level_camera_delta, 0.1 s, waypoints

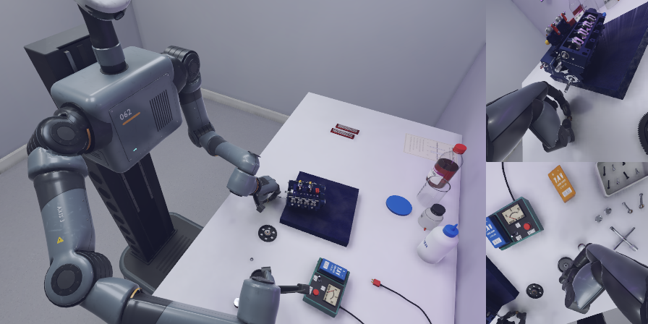R 56 729 319, 7 42 91, -5 91 -41, 0, tips 24 43 81, 23 47 124, 6 44 75, -13 40 67. L 90 831 633, 3 99 12, -77 10 -63, 0, tips 17 -33 108, 25 -54 110, 6 -44 67, -13 -41 59. Camera 832, 0 71 71, 100 0 0

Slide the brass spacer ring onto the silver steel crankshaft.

R500500500500501500500t501502500i500501500m500500500r500500500 L500490500499500500501t501495499i500504497m500499498r500500499
